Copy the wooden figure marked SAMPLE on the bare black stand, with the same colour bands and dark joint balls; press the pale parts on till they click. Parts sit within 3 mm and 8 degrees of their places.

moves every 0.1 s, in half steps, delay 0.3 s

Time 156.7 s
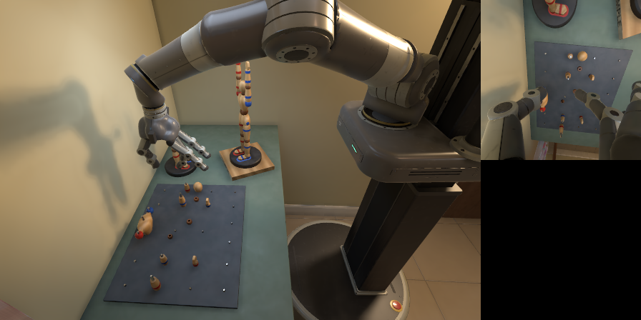C539 R432620397495600501600505494052t500461676i530625657m500537678r470625657e518518353

R445532430500502504500
R462546453
R480556473498500502500
R491560493e492542499
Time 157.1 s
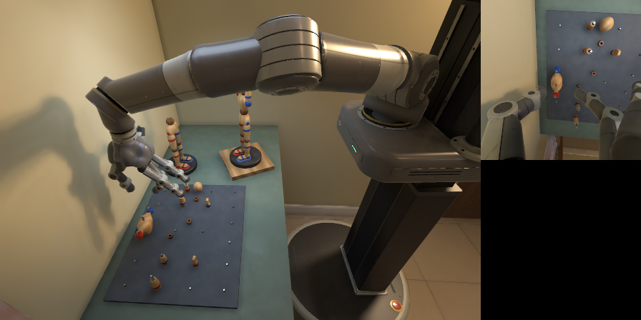C539 R418626378494600501600506492052t500461676i530625657m500537678r470625657e514530351

R496556502
R498542500
R500524502
R502512502
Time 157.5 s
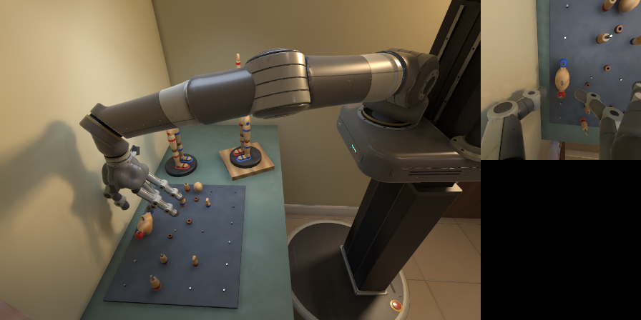C539 R415639374494600501599506492052t500461676i530625657m500537678r470625657e511540351

hold
hold
hold
R500512502
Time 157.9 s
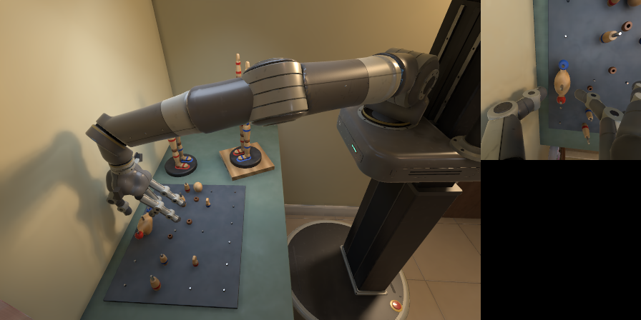C539 R416642374493600501599507492052t500461676i530625657m500537678r470625657e511542351

R500524500
R500536500
R500538500500500502500
R502538500
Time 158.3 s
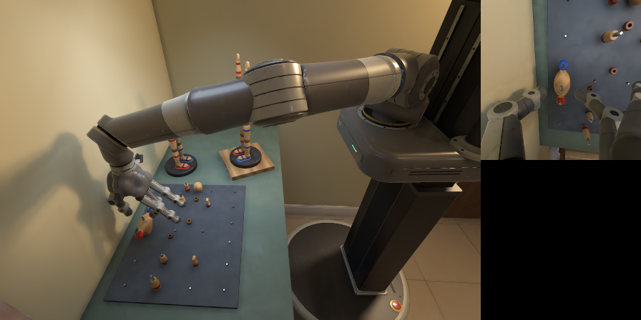C539 R416645374493600501599507492052t500461676i530625657m500537678r470625657e511543351

R500532500t500505500m500496500
R500522500m500495500
R500514500t500505500m500495500
Rt500505500m500495500
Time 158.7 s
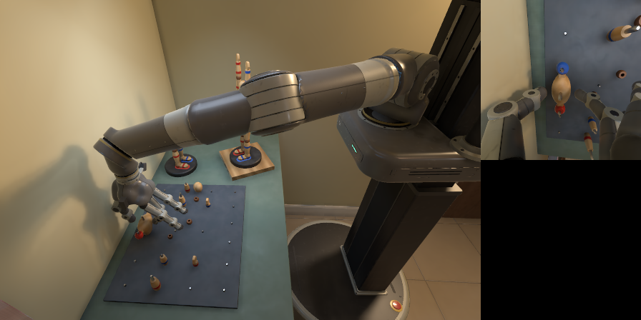C539 R416653374493600501599507492051t500462676i530625657m500536678r470625657e510548352

Rt500505500m500495500
Rt500505500m500495500
Rt500502500m500495500
Rt500505499i500499501m500493498r500499501
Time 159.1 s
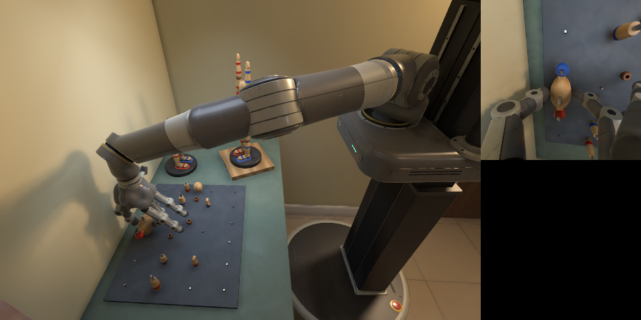C539 R416655374493600501599507492039t500468676i530625657m500530678r470625657e510549352

Rt500513496i500494505m500480493r500496504
R500492502t500522492i500493506m500468487r500493506
R500484502t500523491i500492506m500466485r500492506
R500470500t500524491i500492506m500466485r500492506
R500464500t500523492i500492506r500492506
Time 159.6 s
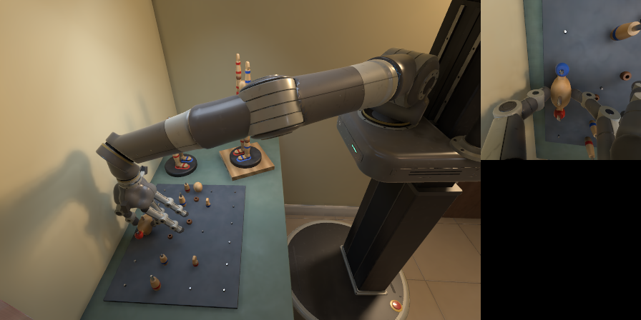C539 R416655374493600501599507492034t500470676i530622660m500527678r470623659e510549352

R500476500i500492505r500492505
Ri500492505r500492505
Ri500492505r500492505
Ri500492505r500492505
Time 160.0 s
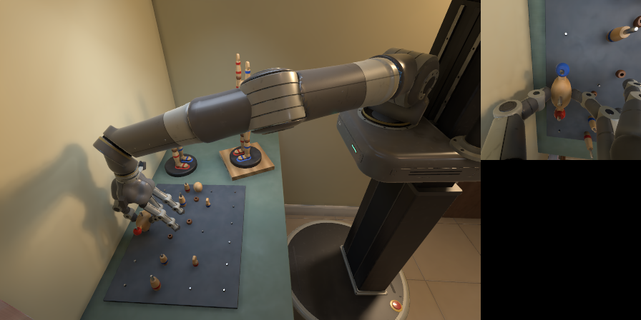C539 R415649374492600501599508492033t500471675i530612667m500527678r470613666e510545351

R502496502i500492505r500492505
R509490509i500493504r500491504
R518482523
R533466542500502500500
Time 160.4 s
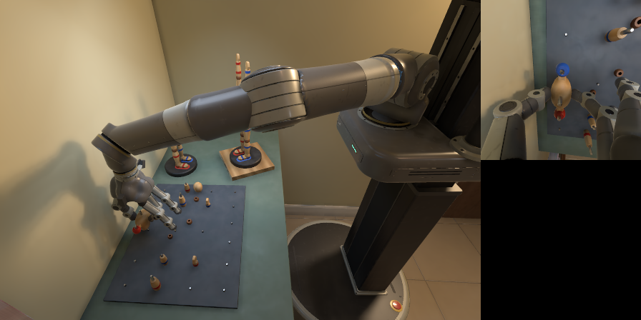C539 R415649374492600501599508492033t500471675i530602673m500527678r470603672e510545351

R545450561
R556440576500502500500
R562436584500504498500
R564434584e519434511
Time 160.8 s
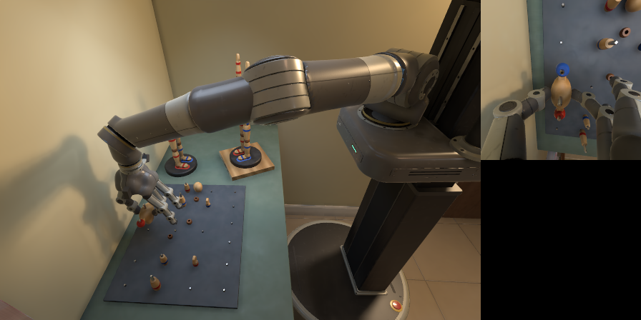C539 R421643381492600501599508491033t500471675i530597676m500527678r470595676e513535350

R562432584500502498500
R554432586500502498500
R545432589500504498500
R523432593
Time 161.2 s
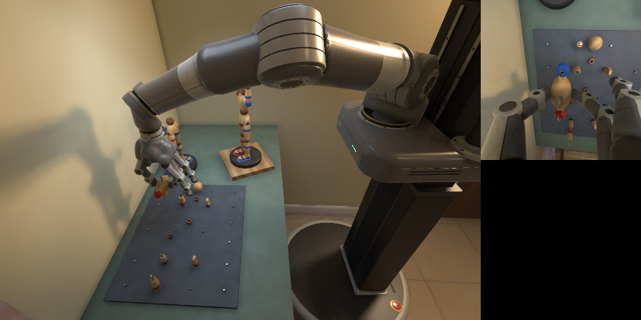C539 R432631397492600500599508490033t500471675i530597676m500527678r470595676e516523352

R499432596502502498500
R479432600502504498500
R469434601
R467432601500502500500
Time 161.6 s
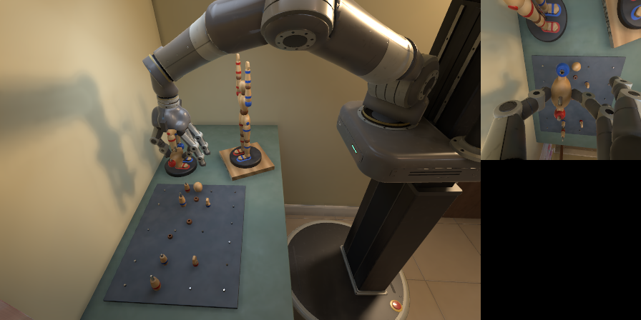C539 R441614419492600500599508488033t500471675i530597676m500527678r470595676e518509363

R467434599500502500500
R469442591500504500500
R472454578
R480474558
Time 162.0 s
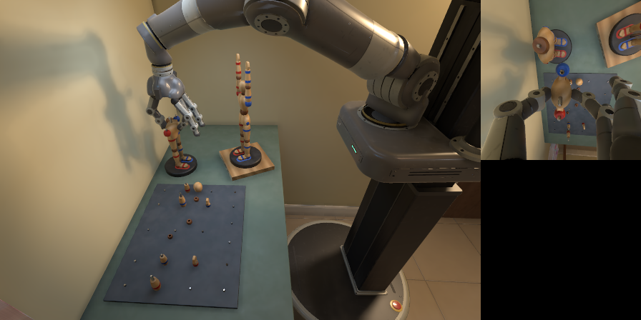C539 R435599441493600501599507486033t500471675i530597676m500527678r470595676e512509380

R489494537
R493506517
R496510506
R500508500
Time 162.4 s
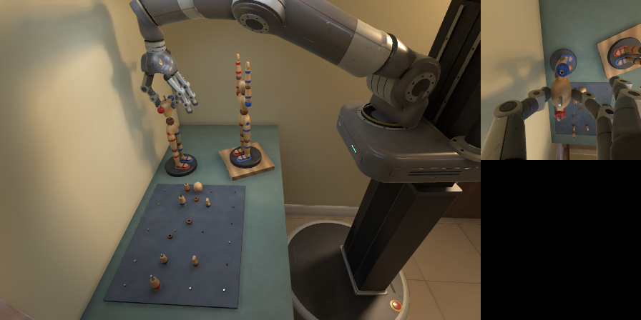C539 R429591456493600501598507484033t500471675i530597676m500527678r470595676e509512393

hold
hold
hold
R498504500500502500500
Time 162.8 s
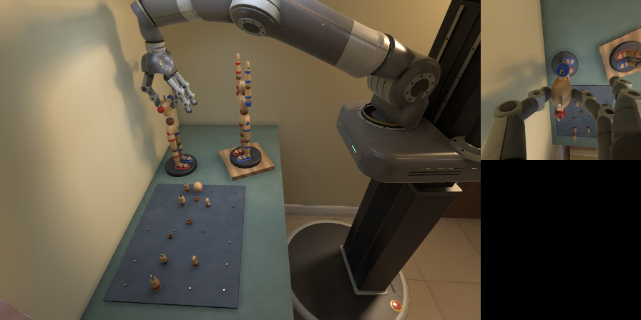C539 R428593458493600501598507484033t500471675i530597676m500527678r470595676e508513394

R498510498500502498500
R498512498
R500512500
R500512500
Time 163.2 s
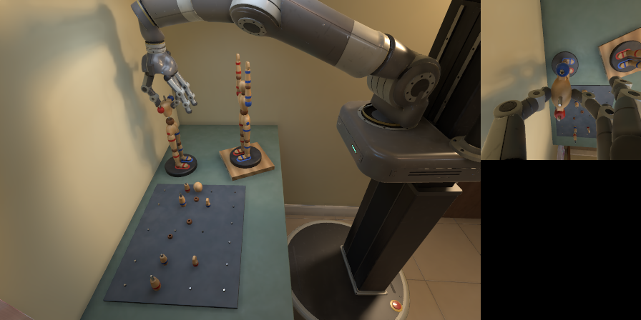C539 R428594458493600501598507483033t500471675i530597676m500527678r470595676e508514394

R500510500
R500506500
hold
hold
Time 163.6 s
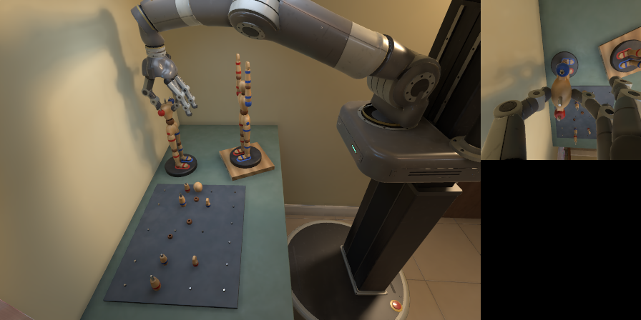C539 R428597458494600501598506483033t500471675i530597676m500528678r470595676e507515394

R500504500
R500510500
R500512500
R500516500
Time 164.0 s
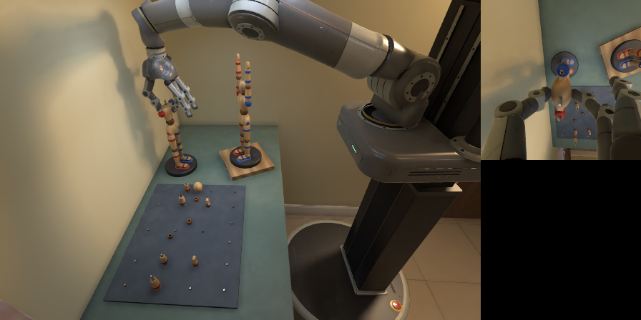C539 R428597458494600501598506483033t500471675i530597676m500527678r470595676e507515394

R500520500
R498522500
hold
R500518500t500521492m500467487r500499501
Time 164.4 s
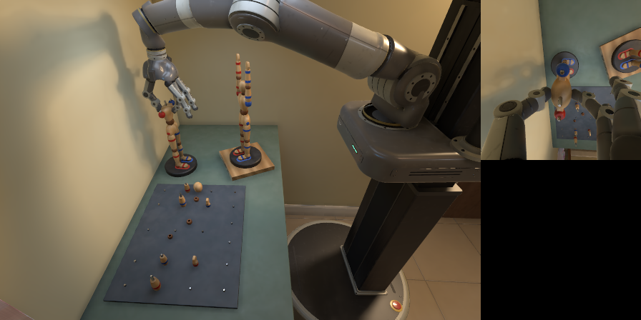C539 R428598458493600501598507483033t500471675i530597676m500527677r470595676e507515393

R500506500t500520493m500469489
R498496500
R498494500m500470489
Rt500519494m500470489
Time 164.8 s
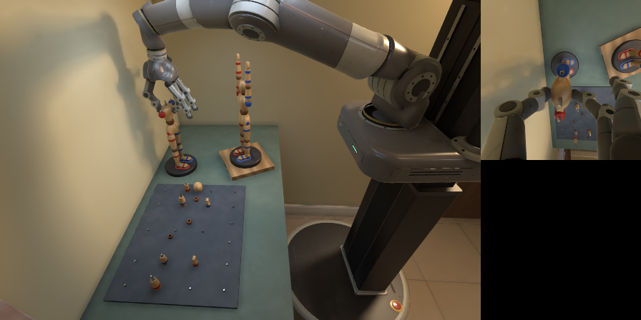C539 R428598458494600501598507483033t500471675i530597676m500527677r470595676e507515393

Rm500471489
hold
R500500500500500500500t500518494m500472490
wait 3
Rt500515495m500476492
Rt500506498m500490497
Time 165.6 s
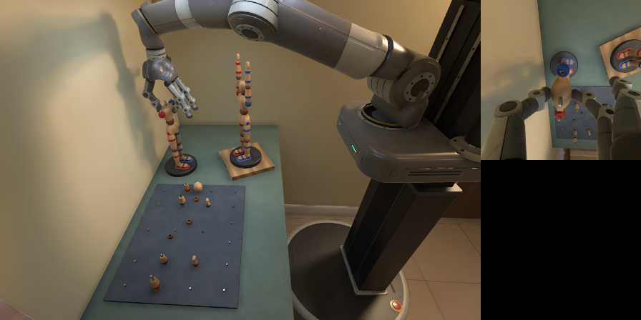C539 R428598458494600501598506483037t500469676i530597676m500529677r470594676e507515394

Rt500499500m500501500
Rt500498500m500502500
Rt500497500m500502500
Rt500497500m500502500
Rm500502500
hold
Rt500498500i500513492r500515492
R500492498i500517490r500520489
R497484492i500516490m500501500r500520488
R494478476t500499500i500516489r500515489
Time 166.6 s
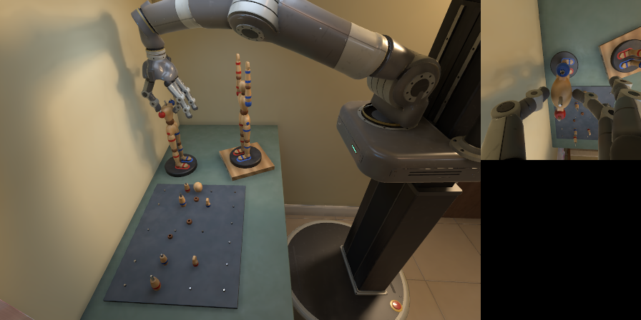C539 R428598458494600501598506483043t500466676i530599675m500532678r470597675e507515394

R493476458i500512491r500511491
R492482440i500509493r500508493
R489492427500498500500t500502500i500504496m500499500r500505496
R494512422500486500500t500505500m500496500r500503498
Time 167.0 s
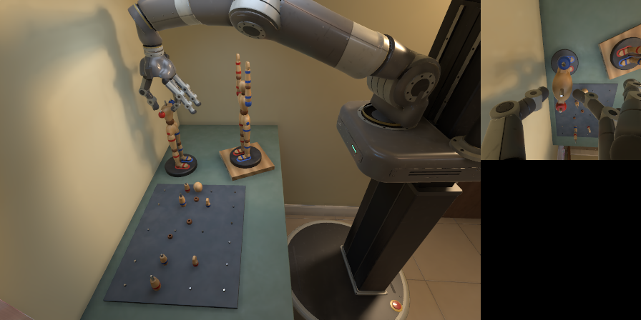C539 R427594452494600501598506483045t500465676i530621661m500533678r470619661e508513391

R502532422500472498500
R515556425500458498500t500504500m500496500
R523576428500448498500t500502500r500499501
R529588428502440496500t500507498i500496504m500489497r500497503
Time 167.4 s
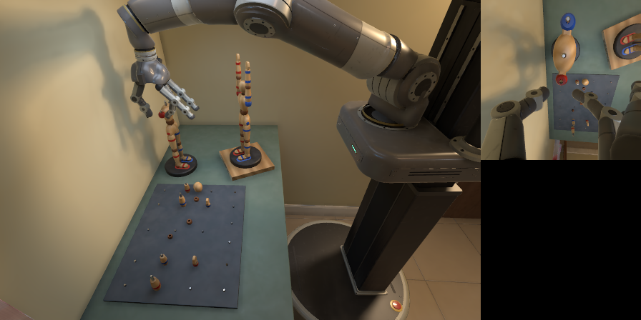C539 R426595438494600501599506491040t500467676i530624657m500531678r470625657e510511383

R531590428502438496500t500501500i500501500m500499500r500499500
R529588428502438496500t500506499i500497503m500493499r500498501
R529588430502440496500t500498501i500501499m500504502r500502498
R529588432502442498500
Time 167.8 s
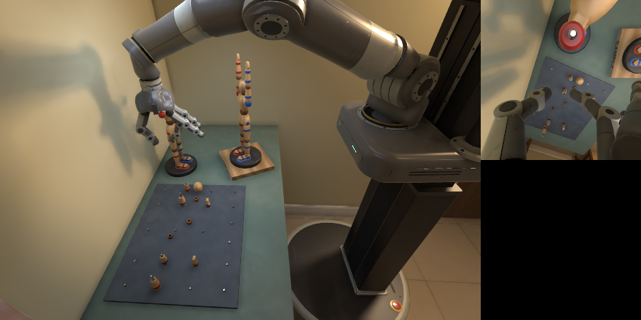C539 R431612422496600499595504532028t500472675i530623658m500524676r470624658e513510374

R527586436502446498500i500503497
R520572450502458498500i500503497
R512558469500474500500e495524484
R507540485500486500500i500504496e493520490
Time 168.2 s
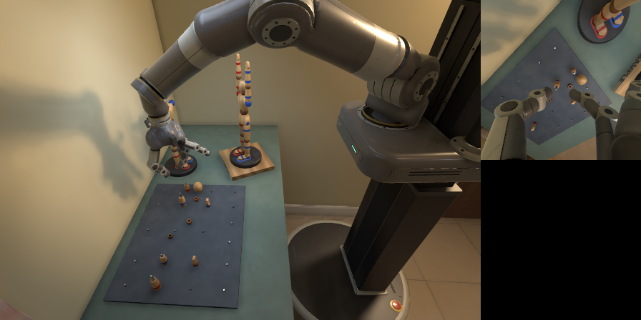C539 R439634404500600500567501575031t500472676i530622659m500526678r470625657e514513367

R504524496t500499500
R500508498
hold
hold
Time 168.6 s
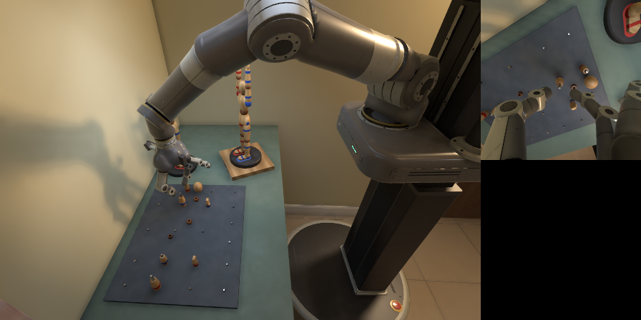C539 R441644400500600500556500583032t500471676i530622659m500527678r470625657e513517364

R500514500
R500528500
R500538500
R500540500
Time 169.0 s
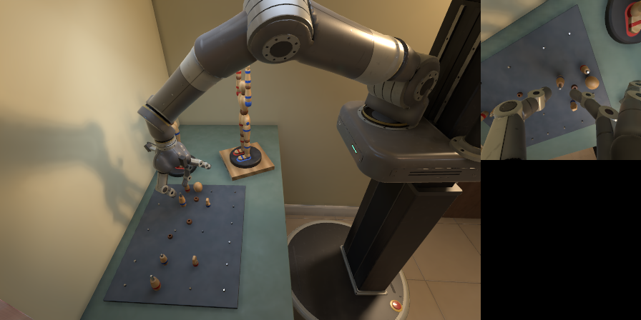C539 R441645400500600500556500583033t500470676i530622659m500527678r470625657e512518364

R500540500
R500534500t500504500i500503497m500496500
R502526500t500505500m500495500
R500514500m500495500
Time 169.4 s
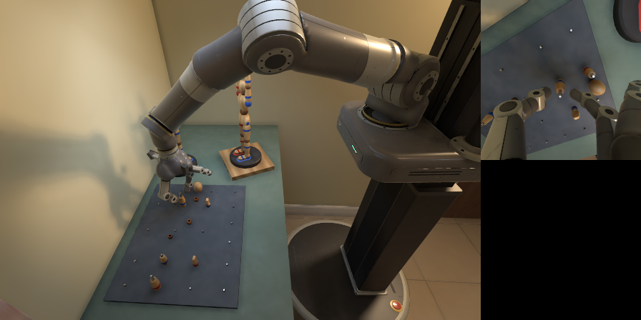C539 R441654400500600500556500583033t500470676i530622659m500527678r470625657e510523365

R498506500t500505500i500503497m500495500
R500502500t500505500m500495500
Rt500505500m500495500
Rt500505500m500495500
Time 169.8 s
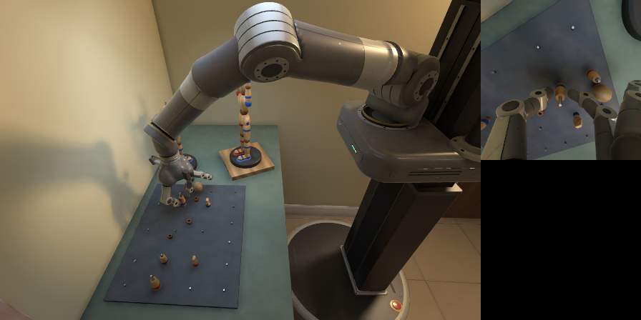C539 R441658400500600500556500583023t500475676i530621660m500522678r470625657e509526365

Rt500504499m500493498r500499501
R500498500t500512495i500501499m500480491r500494505
R500492500t500519491i500497503m500469484r500493506
R500484500t500521490i500493505m500467483r500492506
R500472500t500522491i500493506m500466483r500492506
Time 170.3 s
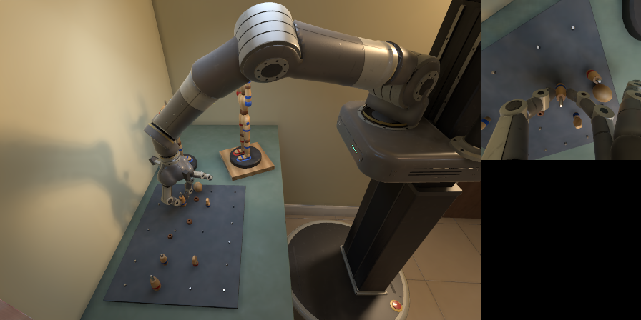C539 R441658400500600500556500583017t500479676i530620661m500519679r470624657e509526365

R500466500t500521491i500492505r500492506
R500476500i500492505r500492505
Ri500492505r500492505
Ri500492505r500492505
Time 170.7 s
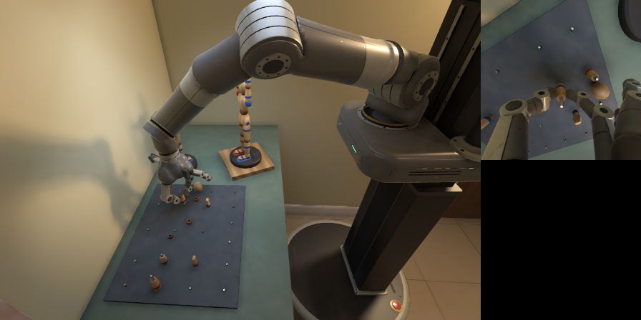C539 R441653400500600500556500583014t500480675i530613667m500518678r470615665e510522365

Ri500492504r500492505
R500498500r500492505
R500488500i500496502r500492504
R500476500i500495502
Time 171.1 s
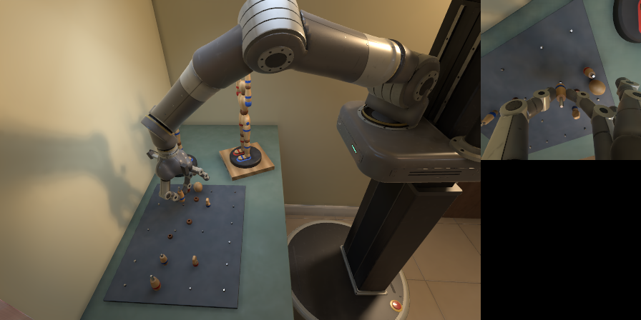C539 R441651400500600500556500583014t500480675i530603673m500518678r470605671e510522365

R502456500
R502438502r500498501
R502422506500498500500
R507418512498496500500
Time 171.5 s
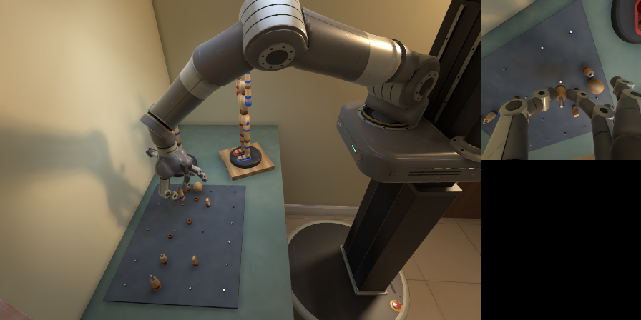C539 R441648400500600500556500583014t500480675i530596676m500518678r470596676e512518365

R516418529500488498500
R530420552502480498500
R539422571500472498500
R546422583500466496500
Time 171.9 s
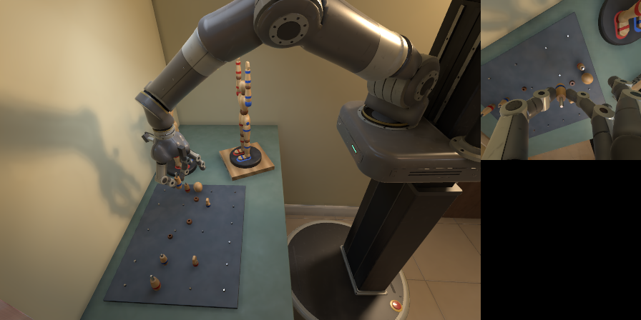C539 R441633401499600500555501584014t500480675i530595676m500518678r470595676e516509365

R545424589502464496500
R537426590502464496500
R513430589502464498500
R487434591502464498500
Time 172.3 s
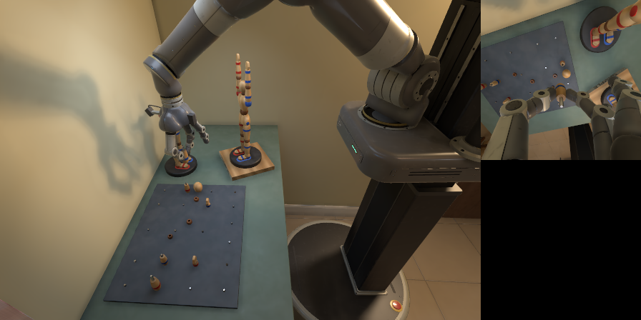C539 R451613418500600500533500594014t500480675i530595676m500518678r470595676e525492377

R461438593502464496500
R445442592502464498500
R439444593502464498500
R441444593502466500500
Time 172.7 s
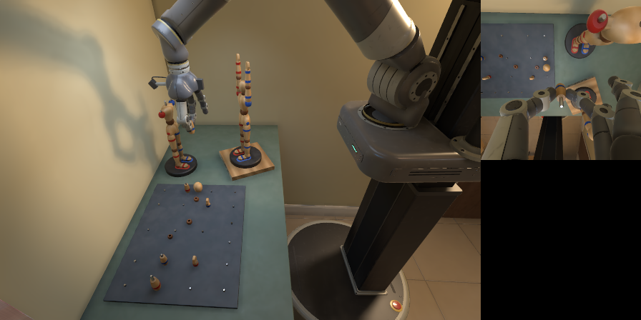C539 R451597438501600502506498600014t500480675i530595676m500518678r470595676e525489390

R444450586502468500500
R449458576502470500500
R460478557500478500500
R475498536500486502500
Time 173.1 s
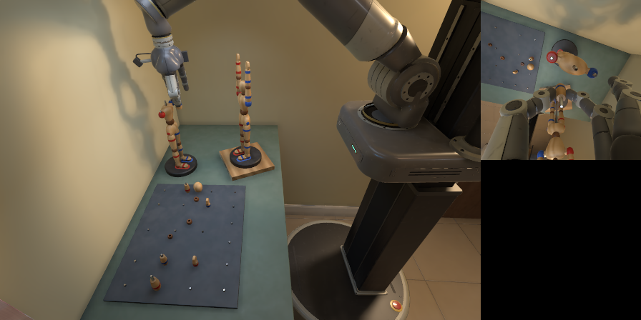C539 R439586456502600504482497598014t500480675i530595676m500518678r470595676e520495402

R487510517
R494512502
hold
hold
